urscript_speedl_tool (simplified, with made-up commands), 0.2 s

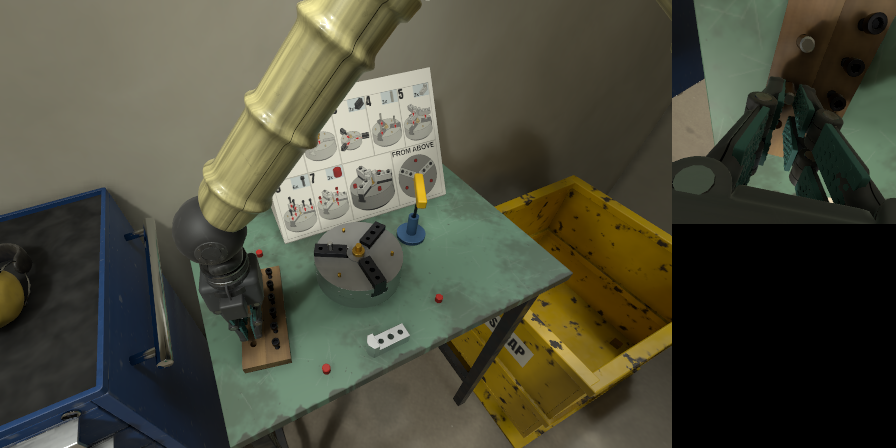R -169 532 294, -1 100 0, 98 1 21, 11. Camera 582, -3 71 70, 100 4 0

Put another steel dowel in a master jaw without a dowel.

speedl(in_tool([0.000, 0.000, 0.000, 0.00, 0.00, 0.00]), a=5)
rq_move(255)
